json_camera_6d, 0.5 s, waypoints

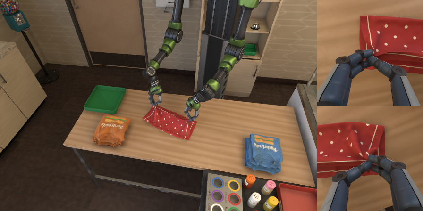R -25 -11 1520, -9 84 53, -85 -34 39, 0, tips 0 -3 141, 12 5 144, -12 6 145. L 212 86 1411, -9 84 53, -86 -34 39, 0, tips 0 0 139, 12 -2 144, -12 0 143. Base. Camera 1190, -6 -68 -73
{"right": {"position": [-0.025, -0.011, 1.520], "rotation": [-0.513, 0.416, -0.751, -0.853, -0.342, 0.393], "gripper": 0.000, "thumb": [0.000, -0.003, 0.141], "index": [0.012, 0.005, 0.144], "middle": [-0.012, 0.006, 0.145]}, "left": {"position": [0.212, 0.086, 1.411], "rotation": [-0.510, 0.418, -0.752, -0.855, -0.342, 0.390], "gripper": 0.000, "thumb": [0.000, 0.000, 0.139], "index": [0.012, -0.002, 0.144], "middle": [-0.012, 0.000, 0.143]}, "base": [0.000, 0.000, 0.000]}

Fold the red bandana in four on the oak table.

{"right": {"position": [-0.013, -0.003, 1.554], "rotation": [-0.519, 0.484, -0.705, -0.853, -0.345, 0.391], "gripper": 0.000, "thumb": [0.000, 0.016, 0.129], "index": [0.012, -0.014, 0.134], "middle": [-0.012, -0.014, 0.134]}, "left": {"position": [0.224, 0.094, 1.445], "rotation": [-0.515, 0.484, -0.707, -0.855, -0.343, 0.388], "gripper": 0.000, "thumb": [0.000, -0.017, 0.128], "index": [0.012, 0.016, 0.134], "middle": [-0.012, 0.014, 0.134]}, "base": [0.000, 0.000, 0.000]}
